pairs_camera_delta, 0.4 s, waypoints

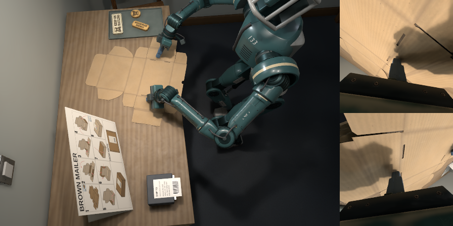R -63 -315 1463, -42 69 59, 7 68 -73, 0. L -106 -69 1351, -48 6 88, 6 100 -3, 0. Base. Camera 2083, 0 -41 -91

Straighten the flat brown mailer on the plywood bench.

R: position x=+27 y=+8 z=+2 rotation rx=+0.2 ry=+0.7 rz=-0.3 | L: position x=+73 y=+11 z=+3 rotation rx=-0.4 ry=+0.9 rz=-0.3 | base forward=+0 left=+0 turn_left=+0.0
